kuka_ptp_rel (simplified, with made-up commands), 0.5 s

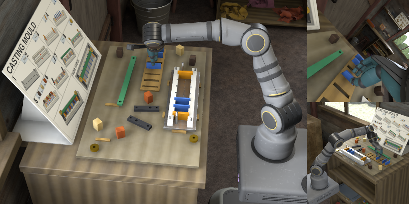R joints 51 28 52 80 -59 86 96, 490 -208 57, 0 0 -100, -3 -100 0, 13, tips 13 26 105, 20 52 105, 6 52 105. Torso joints 359. Base. Camera 360 1114 1112, 7 -72 -69, -100 -9 -1

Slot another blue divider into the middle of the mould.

PTP_REL {A1 1.23, A2 0.84, A3 1.62, A4 1.40, A5 -1.22, A6 -0.42, A7 1.45}
GRIP(11.4)
SET_thumb({thumb_x 0.1, thumb_y 2.4, thumb_z 0.0})
SET_index({index_x 0.1, index_y -1.3, index_z 0.0})
SET_middle({middle_x 0.0, middle_y -1.5, middle_z 0.0})
